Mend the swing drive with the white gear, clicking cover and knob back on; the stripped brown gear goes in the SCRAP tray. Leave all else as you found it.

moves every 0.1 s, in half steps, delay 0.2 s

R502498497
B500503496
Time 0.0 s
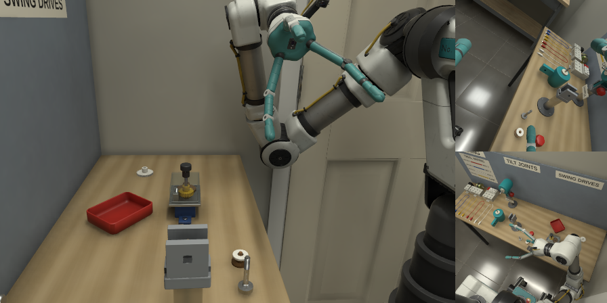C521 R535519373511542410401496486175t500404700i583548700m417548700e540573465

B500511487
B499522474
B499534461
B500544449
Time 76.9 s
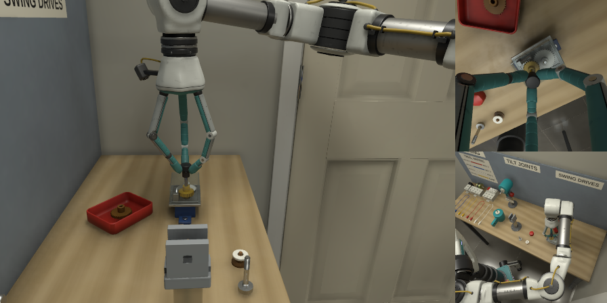C521 R485561398503600501582497557013t500490697i512508698m488508698e560498440

hold
Rt500523491i469482485m531482486
Rt500508497i489494496m511494496
Rt500499500i501500500m499500500
Rt500499500i501501500m499501500
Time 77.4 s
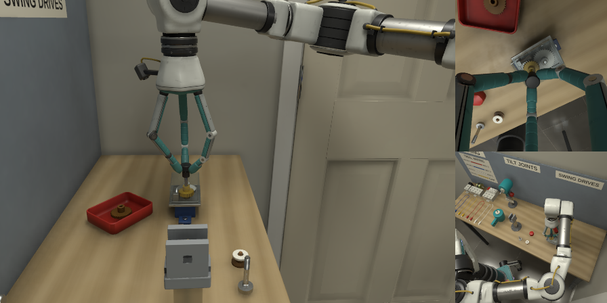C521 R485561398503600501582497557016t500488698i513508699m487509699e561498440

Rt500499500i501501500m499501500
Rt500499500i501501500m499501500
Rt500495500i504502500m496502500
Rt500492501i504502500m496502500
hold
Ri502501500
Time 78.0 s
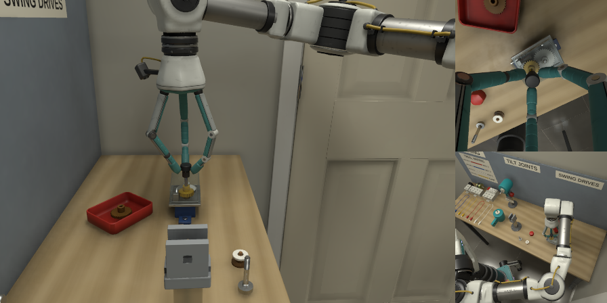C521 R485561398503600501582497557027t500482698i517510699m482511699e561498440

R500494497
R500476497m499500500
R501456496t500499500
R502442494501500508500
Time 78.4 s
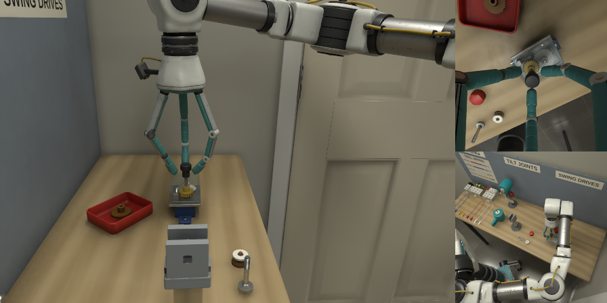C521 R485561398503600501582497557031t500478699i519511699m481512699e561498440

R505438491503500518500t500496500i503502500m497501500
R507436485506500528500t500491500i508504500m492504500
R507434478507500533500t500497500i503501500m497501500
R507432472507500539500t500494500i505503500m495503500
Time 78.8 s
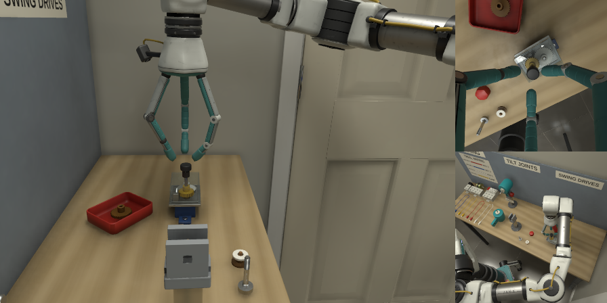C521 R485552398496600502582502557039t500473699i523513699m478513699e563494442

R506434467508500542500i503502500
R506440467508500545500t500491500i508505500m492505500e550476527
R507444469508498547500t500498500i503501500m497502500e551480526
R507452472508498547500t500494500i506503500m494503500e552482524
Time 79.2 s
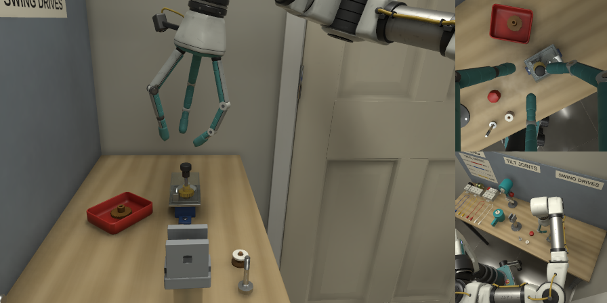C521 R485541394474596506580518558053t500466699i528517699m472516699e570489445

R507456475507498546500t500497500i503502500m497502500e551488523
R509464476506500543500t500491500i507505500m492504500e548496523
R507472478506500541500t500488500i510506500m490506500
R505478484507500536500t500484500i514508500m486508500
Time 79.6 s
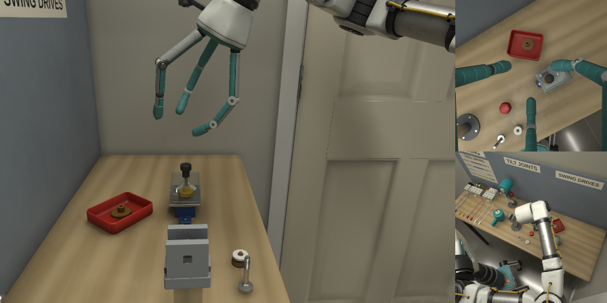C521 R484534391453588509574533559064t500461699i533519699m467519699e575487448

R504482485505498532500t500484500i515508500m485509500
R503488490504500524500t500484500i515509500m485509500
Rt500483500i515509500m485509500
Rt500483500i515509500m485508500
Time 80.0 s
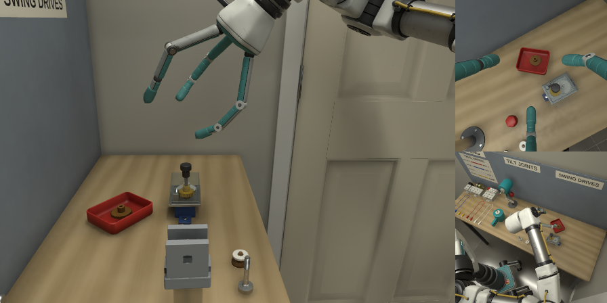C521 R484530389436576512565546560108t500439699i552530699m447530699e582487451

R501498496t500483500i515508500m485508500
Rt500484500i515508500m485508500
Rt500484500i515508500m485509500
Rt500488500i511507500m489507500
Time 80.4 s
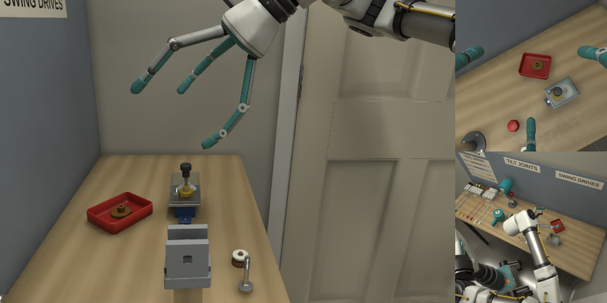C521 R484530388434574512564547560154t500416699i572542700m428541700e582487451

Rt500493500
hold
hold
hold
